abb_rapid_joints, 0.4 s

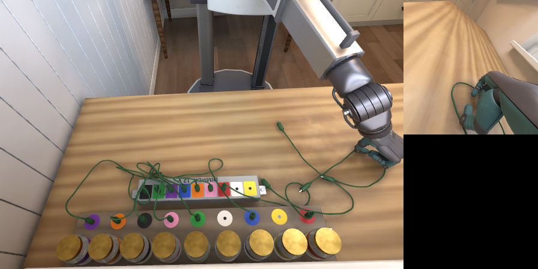R joints -25 79 202 33 -58 -62, 671 395 -3, -1 0 -100, 27 96 0, 6, tips 18 29 104, 18 65 105, 6 36 87, -9 31 78, -18 32 70. Torso joints 609. Base. Camera 1026 -17 582, -55 -11 -83, -12 99 -5
MoveAbsJ [-24.9,78.8,202.4,33.3,-57.6,-62.0], vmax, fine, tool0;
g_MoveTo 6.5;
Set_thumb [17.9,29.2,104.3];
Set_index [17.9,65.2,104.6];
Set_middle [6.1,36.3,86.5];
Set_ring [-8.5,31.4,78.4];
Set_little [-17.8,32.1,70.0];
Set_torso [608.7];
Set_base [0.0,0.0,0.0];

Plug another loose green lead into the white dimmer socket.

MoveAbsJ [-28.0,78.4,181.1,32.3,-55.6,-59.2], vmax, fine, tool0;
g_MoveTo 7.5;
Set_thumb [16.9,29.2,104.3];
Set_index [17.9,67.1,105.6];
Set_middle [5.8,35.9,86.3];
Set_ring [-8.3,31.6,78.1];
Set_little [-17.6,32.4,70.7];
Set_base [0.0,-0.2,0.0];
